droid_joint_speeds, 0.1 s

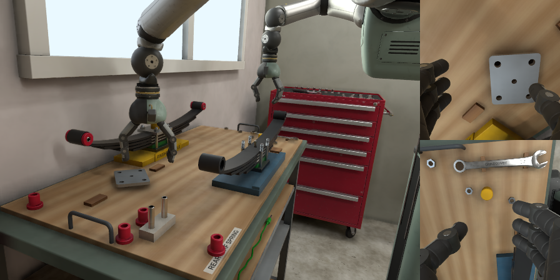R joints 117 53 -125 120 -72 7 -27, 450 -288 191, -1 -2 -100, -100 0 1, 54, tips 0 -36 145, 23 35 147, 0 35 146, -23 35 146. L joints 96 39 -121 76 -67 11 -16, 595 337 93, -3 2 -100, 80 60 -1, 95, tips 0 57 145, 23 -56 147, 0 -56 147, -23 -56 147. Torso joints 805. Base. Camera 150 967 343, 39 -89 -26, -91 -41 5

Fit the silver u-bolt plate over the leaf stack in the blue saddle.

[0.04, 0.17, -0.02, -0.03, 0.02, -0.04, -0.19, 0.57, 0.000, 0.000, 0.000, 0.000, 0.000, 0.000, 0.000, 0.000, 0.000, 0.000, 0.000, 0.000, -0.21, -0.31, 0.03, -0.82, 0.08, 0.28, 0.00, 0.23, 0.000, 0.000, 0.000, 0.000, 0.000, 0.000, 0.000, 0.000, 0.000, 0.000, 0.000, 0.000, 0.000, 0.000, 0.000, 0.00]
